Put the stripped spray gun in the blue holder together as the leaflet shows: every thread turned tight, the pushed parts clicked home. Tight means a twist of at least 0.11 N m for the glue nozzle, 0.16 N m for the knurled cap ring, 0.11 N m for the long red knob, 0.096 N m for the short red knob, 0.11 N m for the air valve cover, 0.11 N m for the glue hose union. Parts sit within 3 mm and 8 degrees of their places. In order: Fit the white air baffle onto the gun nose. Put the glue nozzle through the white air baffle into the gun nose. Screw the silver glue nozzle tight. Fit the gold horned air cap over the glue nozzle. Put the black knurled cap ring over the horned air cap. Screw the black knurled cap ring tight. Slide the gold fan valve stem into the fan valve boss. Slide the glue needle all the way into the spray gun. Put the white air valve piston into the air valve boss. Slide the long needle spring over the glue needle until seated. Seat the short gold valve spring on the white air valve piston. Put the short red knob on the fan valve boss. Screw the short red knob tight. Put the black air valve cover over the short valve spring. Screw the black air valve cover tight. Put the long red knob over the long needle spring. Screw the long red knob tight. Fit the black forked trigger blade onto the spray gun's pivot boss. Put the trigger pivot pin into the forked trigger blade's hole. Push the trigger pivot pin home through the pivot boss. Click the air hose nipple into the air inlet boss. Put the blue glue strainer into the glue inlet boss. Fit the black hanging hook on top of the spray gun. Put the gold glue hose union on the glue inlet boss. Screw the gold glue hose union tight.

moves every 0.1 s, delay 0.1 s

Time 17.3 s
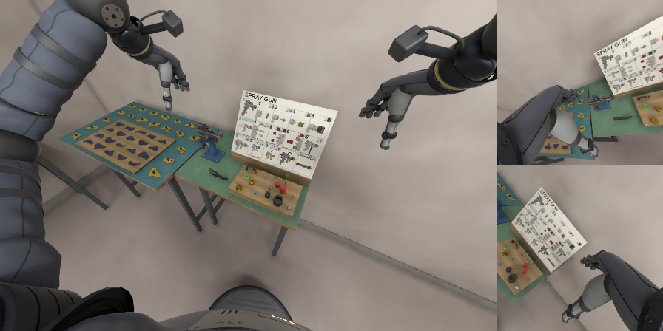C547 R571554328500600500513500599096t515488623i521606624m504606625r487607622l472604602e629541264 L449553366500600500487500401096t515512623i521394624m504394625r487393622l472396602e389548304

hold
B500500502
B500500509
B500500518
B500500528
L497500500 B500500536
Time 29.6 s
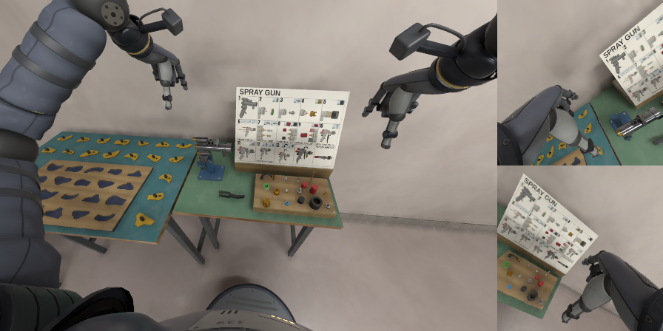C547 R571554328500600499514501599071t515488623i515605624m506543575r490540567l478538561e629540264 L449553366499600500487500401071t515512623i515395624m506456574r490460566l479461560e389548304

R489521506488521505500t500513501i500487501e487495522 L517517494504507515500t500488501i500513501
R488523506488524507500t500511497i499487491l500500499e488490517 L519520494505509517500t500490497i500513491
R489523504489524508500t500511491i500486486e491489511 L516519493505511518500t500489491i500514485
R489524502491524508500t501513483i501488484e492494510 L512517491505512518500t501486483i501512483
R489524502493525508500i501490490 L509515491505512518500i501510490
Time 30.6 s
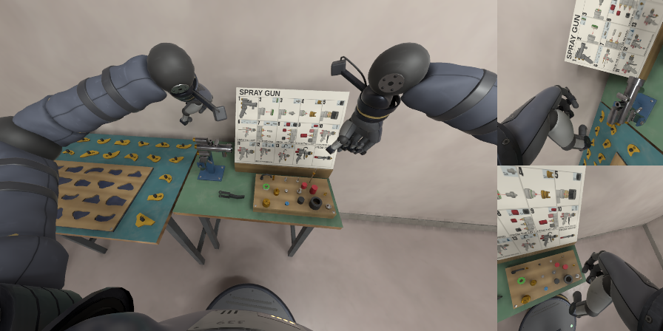C547 R556580332458590488579543545024t516519607i516573608m506543574r490540566l479539560e619542279 L459567361453585524455500411017t516476606i517431606m506457573r490460565l479461559e396549309

R486521501500526507500t500501500i500498500m500500499r500500499l501500500 Lt501500501m500500501r500500501l500500501
R486521502500527505500i499502501m500500501r500500501l500500501 Lt501497499i501504499l500500499
R485520503500527505500i499504501r500500501 Lt501489497i502512496m500500497r500500497l500500498
R484519503501527504500 Lt500499500i500499500m500499500r500500499l501500500
R484518503502527503500 Lt500503501m500500501r500500501l500500501
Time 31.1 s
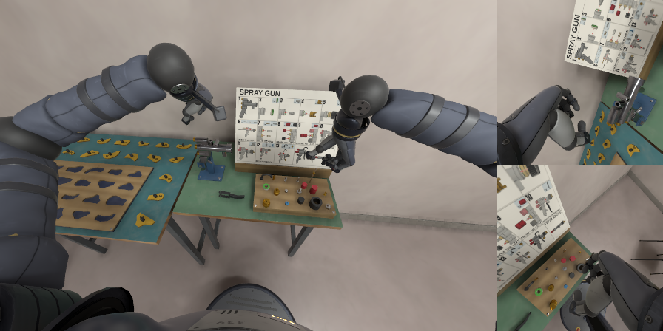C547 R548590334449585510586551507023t516521607i516573608m506543574r490540566l478539560e617547283 L459567361453585524455500411009t517471605i518437605m506457573r490460565l479461559e396549309

R483517503501527502500e488504513
R483516503501528502500 L500500499r500500501
R483515504501528501500
R483515503500527500500
R483514504499527500500
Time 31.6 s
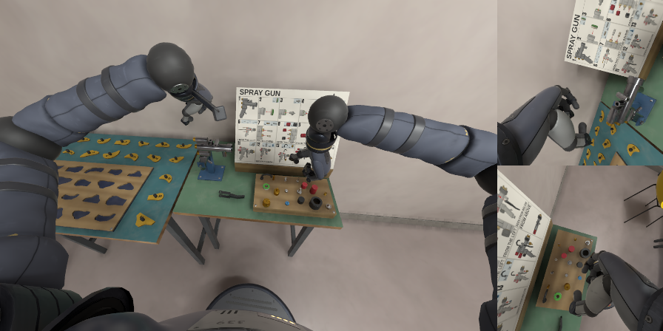C547 R539599337459583537577553464023t516521607i516573608m506543574r490540566l478539560e609550291 L459567361453585524455500411017t517476606i517430607m506457575r490460566l478461560e396549309

R483513505499527499500
R483513505498527499500
R483512505498527499500e475496516
R484512505497527499500e475493514
R485510505496527499500
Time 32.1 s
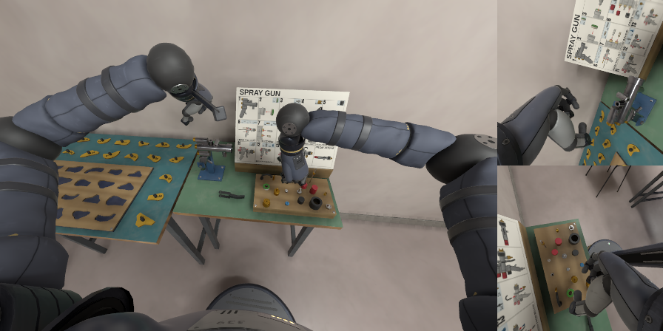C547 R531607340483586549550550429023t516521607i516573608m506543574r490540566l478539560e595553300 L459567361453585524455500411017t517476606i517430607m506457575r490460566l478461560e396549309

R485511505495527500500
R485511506495527501500
R487510506495526501500
R488510506494526501500
R488510506493526502500
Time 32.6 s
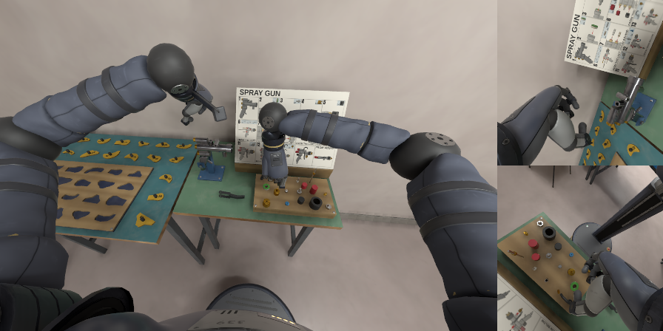C547 R524613343507590542507542409023t516521607i516573608m506543574r490540566l478539560e583556305 L459567361453585524455500411017t517476606i517430607m506457575r490460566l478461560e396549309

R489510505493526503500
R491510506494526504500
R493510505494525505500
R494510505493525506500
R494510504493525507500
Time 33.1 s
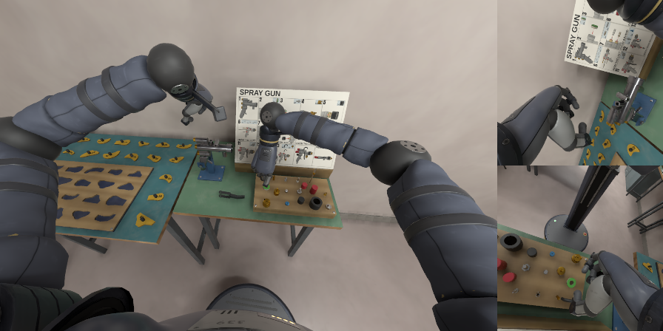C547 R519619345518596523459528413023t516521607i516573608m506543574r490540566l478539560e576562307 L459567361453585524455500411017t517476606i517430607m506457575r490460566l478461560e396549309

R495511504494525507500
R497511504495525508500
R498511503495525509500
R500511502495525510500
R501512501496524511500
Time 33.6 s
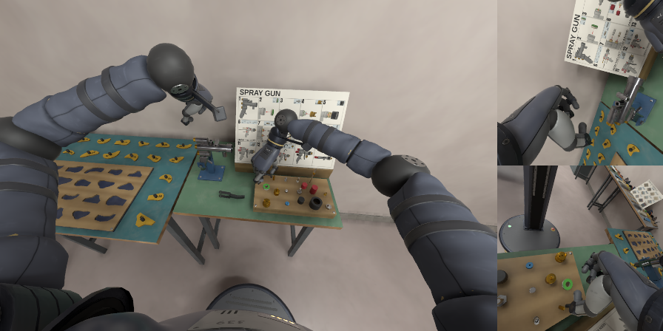C547 R517625347508600503417508444023t516521607i516573608m506543574r490540566l478539560e582571303 L459567361453585524455500411017t517476606i517430607m506457575r490460566l478461560e396549309

R501511501497518509500
R500510500499509504500
R499507500
hold
hold
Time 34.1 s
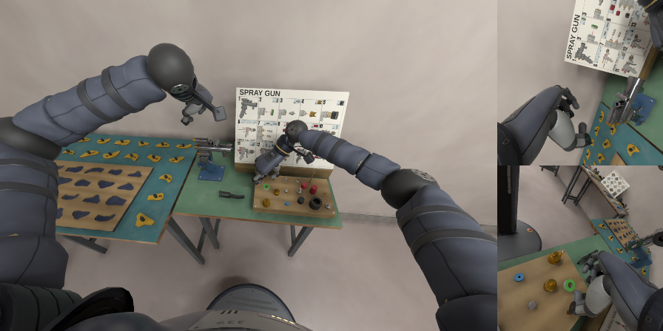C547 R517630347500600500409500459023t516521607i516573608m506543574r490540566l478539560e587576300 L459567361453585524455500411017t517476606i517430607m506457575r490460566l478461560e396549309

hold
hold
hold
R500507500
R500514499
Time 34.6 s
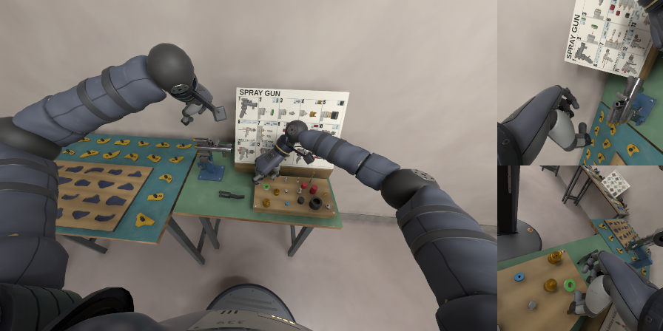C547 R517630347500600500409500459023t516521607i516573608m506543574r490540566l478539560e587576300 L459567361453585524455500411017t517476606i517430607m506457575r490460566l478461560e396549309

R500518499
R500517500t501504500i501496500
R500513500t501505500i501495500
R500508500i501495500
Rt500503500i500495500
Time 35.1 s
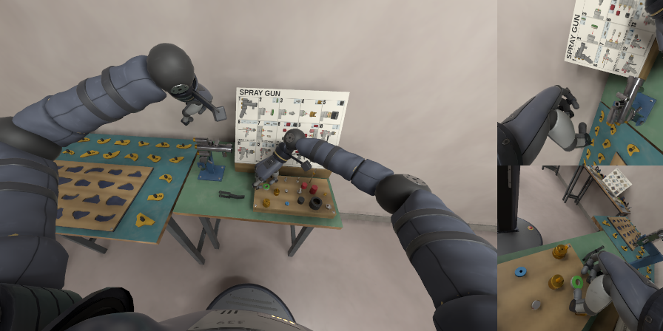C547 R517638347500600500409500459017t517524607i517569608m506543574r490540566l478539560e585580299 L459567361453585524455500411017t517476606i517430607m506457575r490460566l478461560e396549309

Ri500495500
Rt500502500i500495500
Rt501502500i501495500
Rt501503500i501495500
Rt500501499i500498499l501500499
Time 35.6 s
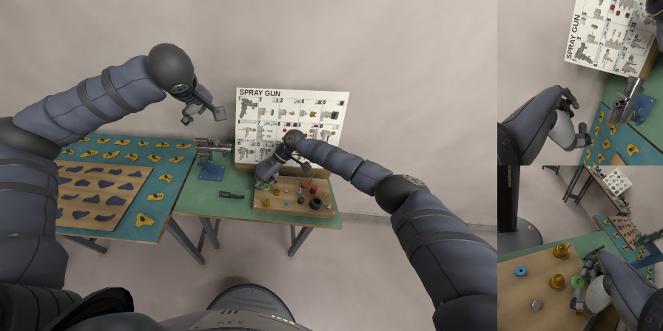C547 R517639347500600500409500459012t517527607i518564608m506543574r490540566l478539560e585580299 L459567361453585524455500411017t517476606i517430607m506457575r490460566l478461560e396549309

Rt499503498i500497498m500500497r500500497l501500497
Rt500504497
Rt500506498i501494498m500500497r500500497l501500497
Rt500505498m500500497r500500497l501500497
R500499499500500501500m500500497r500500497
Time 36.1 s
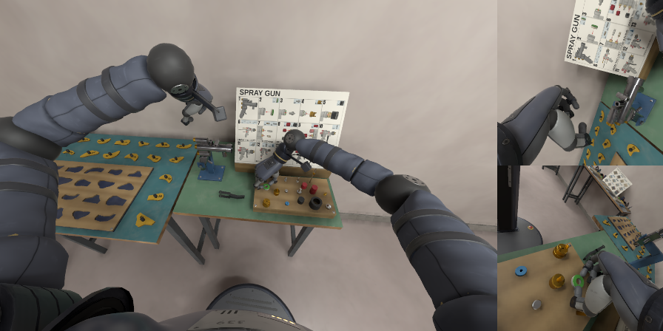C547 R517639347500600500409500459011t518528607i518564608m506543571r490540562l479539556e585580299 L459567361453585524455500411017t517476606i517430607m506457575r490460566l478461560e396549309

R500492500500500504500m500500497r500500497l500500498
R499483500499501509500i501493497m500500497r500500497l500500498
R495474501499502516500
R491468501499502522500m500500497r500501498l500501498
R485463502499502525500
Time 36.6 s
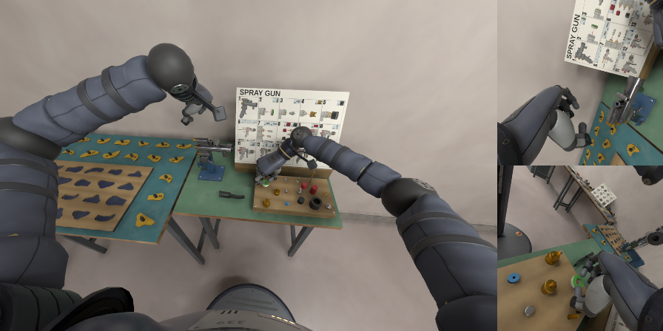C547 R514630347482598499410483461011t518528607i517564609m506543566r490540559l479539553e589581297 L459567361453585524455500411017t517476606i517430607m506457575r490460566l478461560e396549309

R481460503498503526500
R478459504498503526500t499504498m500501498r499501499l500501499
R477461505499503526500
R478464505499503526500
R480468505499503526500m500501499r500501499l500501499
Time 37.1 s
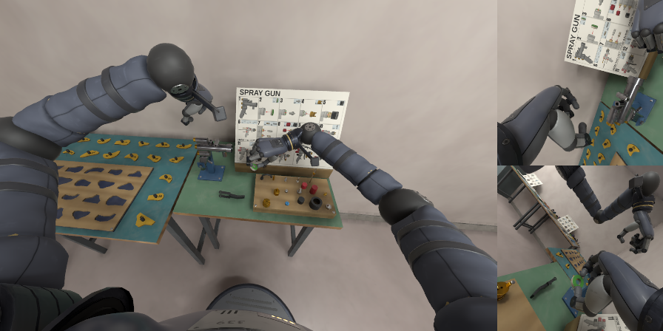C547 R502608349438579500426442466011t518528607i517564609m506544563r490541557l478541552e589587294 L459567361453585524455500411017t517476606i517430607m506457575r490460566l478461560e396549309

R482473505499503526500
R485478505498504526500
R488485505498504527500
R491491505499504527500
R494496504499504526500
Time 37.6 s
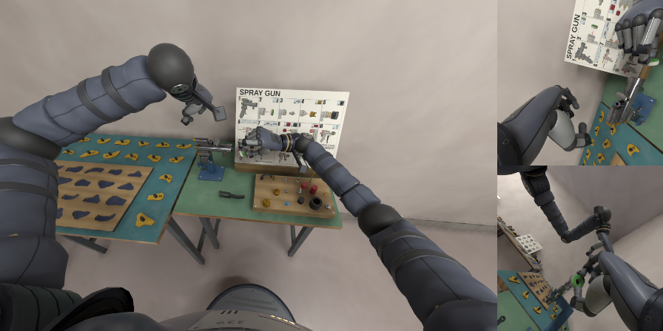C547 R493594352408540504461413471012t518528607i517564609m506545563r490542556l478542551e580598291 L459567361453585524455500411017t517476606i517430607m506457575r490460566l478461560e396549309

R495499503499504525500
R493502502499504522500
R491503501499503518500i501494497r500501500
R491502501499502510500t498503498m500500501l500500501
R492500501t499502499i501495498m500499502r500500501l501499502
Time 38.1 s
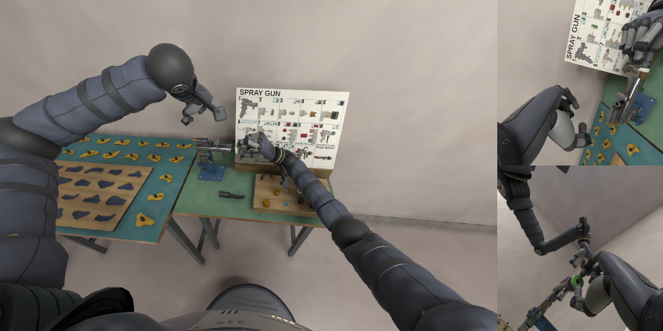C547 R489593354400501510496403474012t518528607i517564609m506545563r490542556l478542551e566609287 L459567361453585524455500411017t517476606i517430607m506457575r490460566l478461560e396549309

R495500500m500499504r500499503l501499503
R498500500500500500500
R500500500t499502498m500500503r500499502l500499502
hold
hold
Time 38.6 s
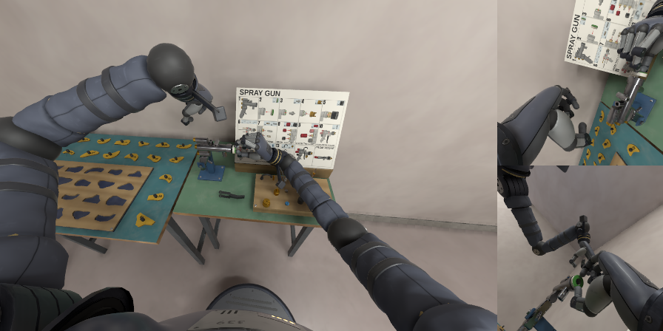C547 R487593354401500510497403474011t517528607i518564609m506544567r490541559l478540554e563609287 L459567361453585524455500411017t517476606i517430607m506457575r490460566l478461560e396549309

R499500500500502501500
R498499500500504502500
R498499500
R498499500
R497500500
